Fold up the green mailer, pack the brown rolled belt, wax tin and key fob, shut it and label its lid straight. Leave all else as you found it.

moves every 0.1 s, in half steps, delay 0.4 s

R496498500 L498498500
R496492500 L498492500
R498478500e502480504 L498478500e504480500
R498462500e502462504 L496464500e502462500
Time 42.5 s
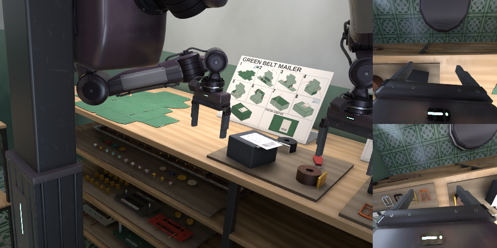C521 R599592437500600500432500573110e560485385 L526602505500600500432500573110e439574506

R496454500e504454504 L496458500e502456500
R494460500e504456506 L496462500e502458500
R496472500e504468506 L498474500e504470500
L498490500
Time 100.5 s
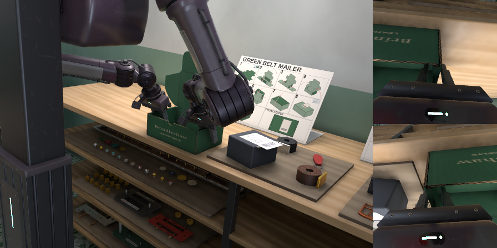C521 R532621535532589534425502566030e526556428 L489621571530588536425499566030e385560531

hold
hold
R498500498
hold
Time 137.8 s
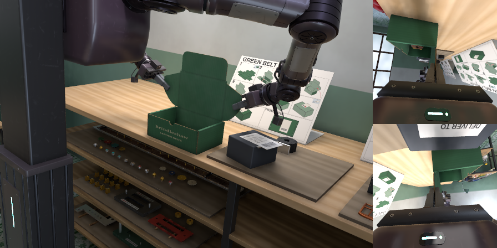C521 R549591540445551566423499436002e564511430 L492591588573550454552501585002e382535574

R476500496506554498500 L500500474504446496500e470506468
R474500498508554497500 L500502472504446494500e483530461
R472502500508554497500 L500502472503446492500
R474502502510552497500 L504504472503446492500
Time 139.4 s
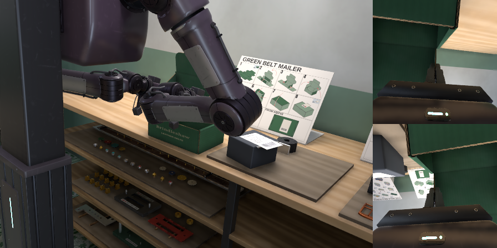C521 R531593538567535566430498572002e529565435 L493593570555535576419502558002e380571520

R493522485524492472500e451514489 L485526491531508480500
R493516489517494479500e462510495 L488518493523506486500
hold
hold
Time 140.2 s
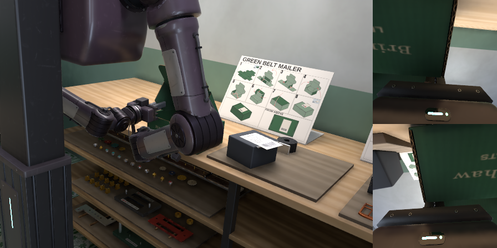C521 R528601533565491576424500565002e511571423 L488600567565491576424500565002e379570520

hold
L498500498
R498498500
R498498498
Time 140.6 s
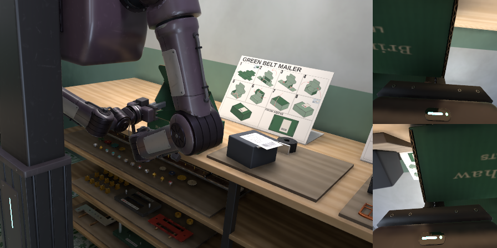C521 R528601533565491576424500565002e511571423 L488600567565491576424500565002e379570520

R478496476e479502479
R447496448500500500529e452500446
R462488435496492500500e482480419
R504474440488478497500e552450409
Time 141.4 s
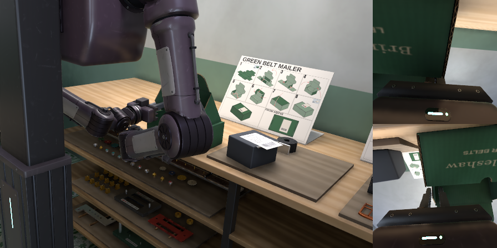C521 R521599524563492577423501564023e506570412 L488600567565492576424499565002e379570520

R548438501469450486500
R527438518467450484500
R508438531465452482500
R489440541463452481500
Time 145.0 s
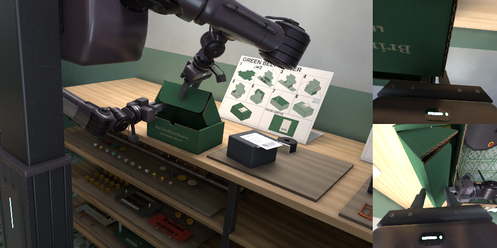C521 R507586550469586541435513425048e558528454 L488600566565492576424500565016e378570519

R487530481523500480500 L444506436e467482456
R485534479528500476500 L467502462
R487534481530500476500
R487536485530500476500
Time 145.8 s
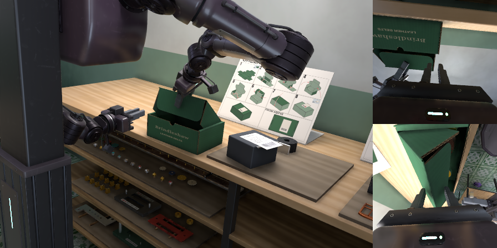C521 R504592546484580558440539430048e558533442 L470603545565491576424500565016e367565508

R491504485479500519500
R493498487470500524500
R491500485468500526500
R489504483468500526500
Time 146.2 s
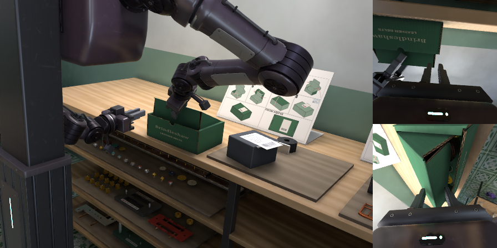C521 R502600544497568573448561440049e555539433 L471603546565491576424500565016e367565508

R487506483470500526500
R487514483470500526500
R489522485472500522500
R493530491481500517500
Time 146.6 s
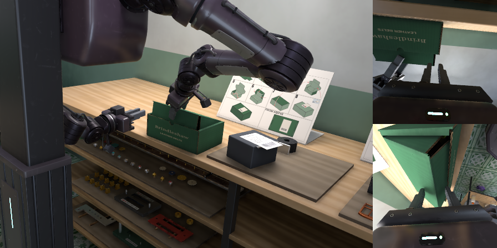C521 R501600542485579559440540431052e556537438 L471603546565492576424500565016e367565508

R494532494487500511500
R496520496
hold
hold
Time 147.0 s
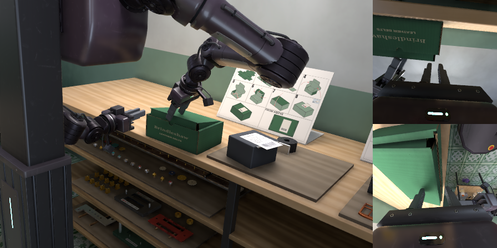C521 R499603539470586541435513425052e556537445 L471603546565491576424500565016e367565508

hold
hold
L498502500
hold
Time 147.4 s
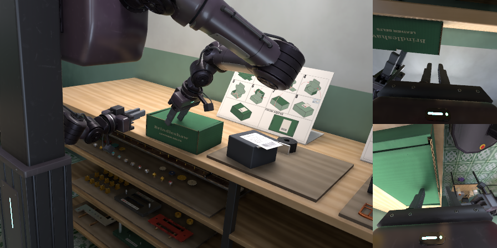C521 R498607538465586536435506424052e555538446 L471603546565491576424500565016e367565508

L500500500
hold
hold
R498472498500500500478 L516482507497516516484
R502444496502498500500 L533466516494532534500
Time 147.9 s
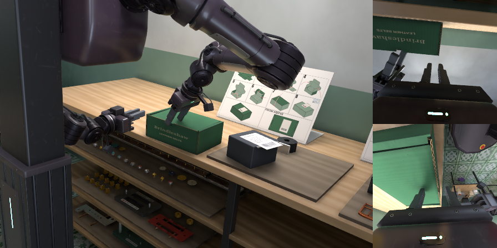C521 R498607538465586536435506424052e555538446 L470603546565491576424500565016e367565508

R519442491517490493500 L537458519491538541500
R535458480531480486500e521466423 L537460515491538543500
R553466466539474483500 L541458511491538541500
R565470456541474483500 L541460509491538541500
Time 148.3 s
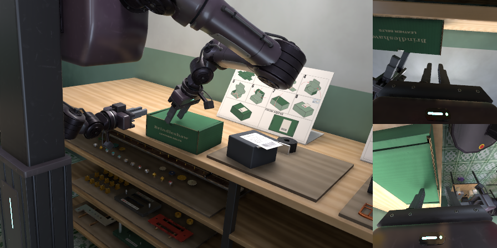C521 R498603538465586537435506424052e555538446 L473601547571498570430495571016e365564512

R578474451541474485500 L539460511493538542500
R582480450539476485500 L537462513491536539500
R577484453535478486500 L531468512492530533500e524440590
R571486457529482488500 L525472512494526530500e534446581
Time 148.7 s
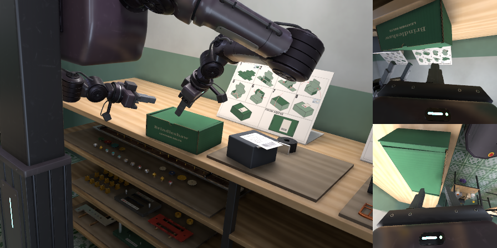C521 R507594533467580551449530419048e559530432 L482592551584528547457482588000e356552535

R567488459527484490500 L523476512494524528500e543460569
R567490457527482490500 L523476512494524528500e558478562
R571492455527482490500 L523476512494524530500e574494557
R573490453527484488500 L523474512494526530500
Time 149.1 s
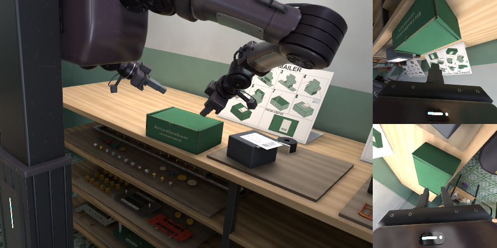C521 R525590522465567565467556424030e557519408 L490584553582553523486479597000e358538556

R584490446531480488500 L529472512492528533500
R597488439535476486500 L533468512491532539500
R601486439537476485500 L535464512491534539500
R594486442535478486500 L533466508489534539500e637446542
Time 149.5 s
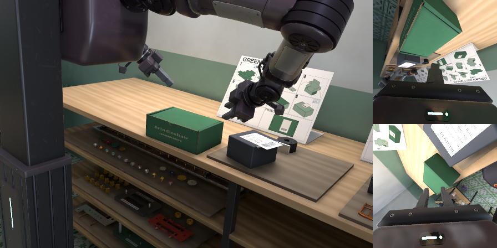C521 R541588513461556573482573434030e553511398 L496578556571570508508481598000e369533569

R590486444535478486500 L526472506492528532500e606426533
R590484442537476485500 L510482505497514516500e555452516
R576482449533478486500 Le518484505
R538484475519488493500 L494498498
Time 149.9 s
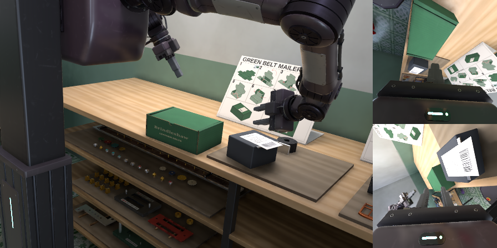C521 R562586500453541578501589454030e551508395 L503571560550586488534493594000e396533579

hold
R494498502500500500500 L496498500500500500500
hold
hold
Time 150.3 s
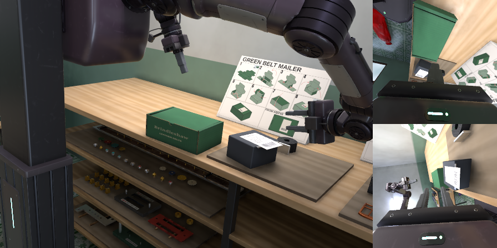C521 R581583489444526579515596478030e555513402 L506569561538591482543500590000e409523584

hold
hold
R492498503
hold
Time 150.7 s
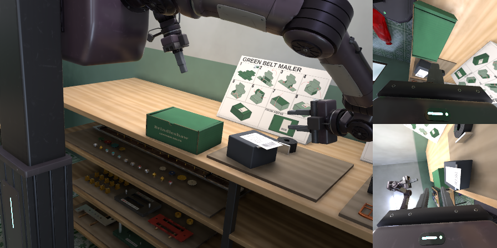C521 R581583489444526579515597479030e556513403 L506569561538591482543500590000e409522584

L496498500
hold
hold
R496540504500498500500
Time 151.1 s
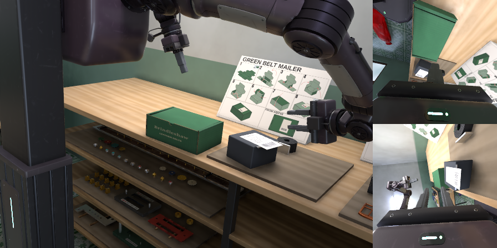C521 R581583489444526579515597479030e556513403 L506569561538591482543500590000e409523584

R496580506
R491588511500496500500
R487578515
R480554525
R472534530
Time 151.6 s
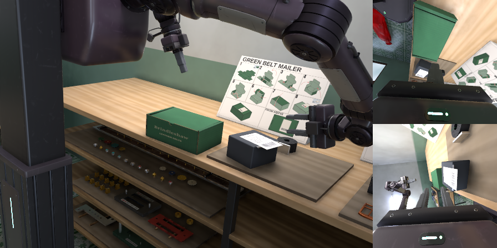C521 R580589490443526578515597479030e556515405 L505568560538591482543500590000e409522584

R472518532
R476508528
R485502517
hold
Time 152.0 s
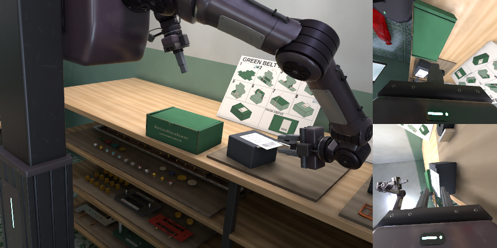C521 R578604494442525577515597480030e557525415 L506569561538591482543500590000e409522584

hold
R498496498500500500470
hold
hold
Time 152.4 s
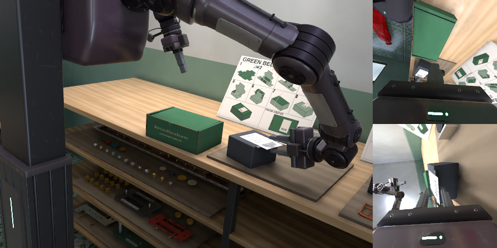C521 R574606499442526577515597479030e557528416 L506569561538591482543500590000e409523584

hold
hold
hold
hold
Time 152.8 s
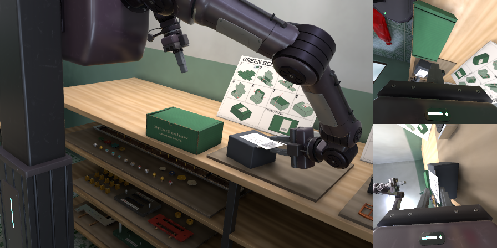C521 R574606499442526577515597479019e557528416 L506568561538591482543500590000e409522584

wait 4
R498500500
hold
hold
R507484486
R516468475
R518444471
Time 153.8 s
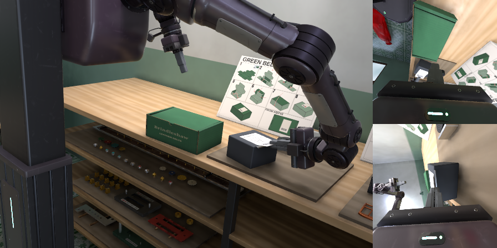C521 R574606499442525577515597480000e557528416 L506568561538591482543500590000e409522584

R503430484500502498500
R477448510500512498500
R449474537502520498500
R438486550502526498500e475490450
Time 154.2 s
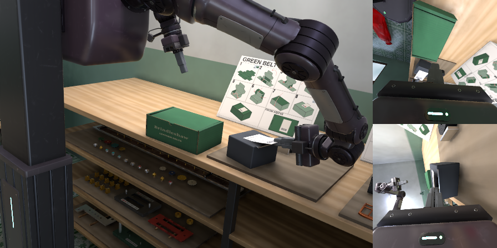C521 R577602496442526577515597479000e557526414 L506569561538591482543500590000e409523584

R428486559504534498500
R415484568506542498500
R407484572506546500500
R403484571506548500500
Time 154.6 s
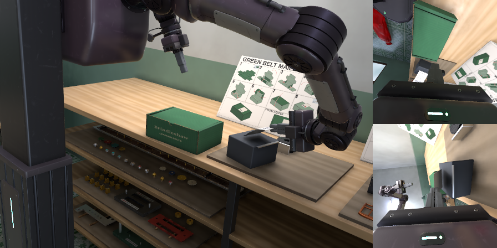C521 R571593499451526583515596478000e553520402 L506568560538591482543500590000e409523584

R403488569506550498500
R401492567506552498500
R403494565504552500500
R405496562504552500500
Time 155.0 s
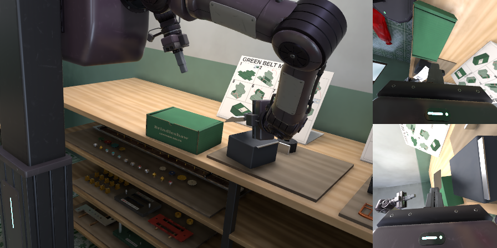C521 R553589514479523595508597478000e550517395 L506568561538591482543500590000e409523584

R412498556504548500500
R418500548502544500500
R425500547502542500500
R427502545504542500500e361600599
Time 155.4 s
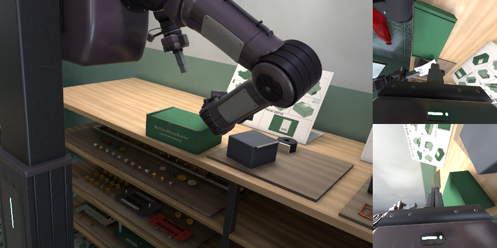C521 R532587529517520597500598480000e545534398 L506568561538591482543500590000e409523584

R429502545504542500500e352576608
R439500538504536500500e371544595
R465498520502520502500
hold
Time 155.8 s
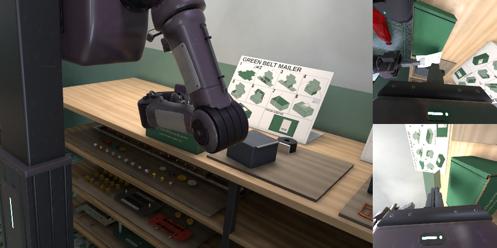C521 R515588540548518586493598483000e521564413 L506568561538591482543500590000e410523584

hold
hold
hold
R503522482500498500500e496498472 L519538485e512496501
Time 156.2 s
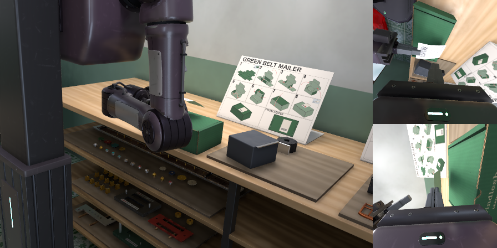C521 R504588546565517574489598487000e496575431 L505568561538591482543500590000e410522584

R508546465500494500500e501494450 L540578473500498500500e528496498
R511552461500494500500 L548592467500496500500e539516491
R508544470502496500500 L548590467502494500500e539532485
R501538482 L536588474e529538482
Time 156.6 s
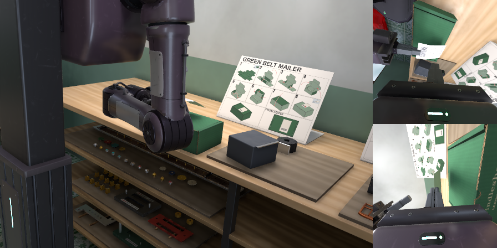C521 R505589546564517575489598487000e496575430 L506569561538591482543500590000e410523584

R495534490500498500500 L521582483500498498500e515544479
R492520495 L507570492e503540482
L498560498
L498544498
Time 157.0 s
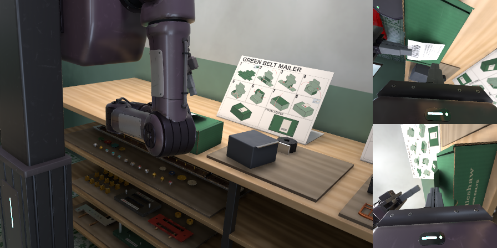C521 R507600539562517577489599487000e497574422 L516590554538591483540500591000e417525582

R500498498500500500510 L498528498
L498512498
hold
hold
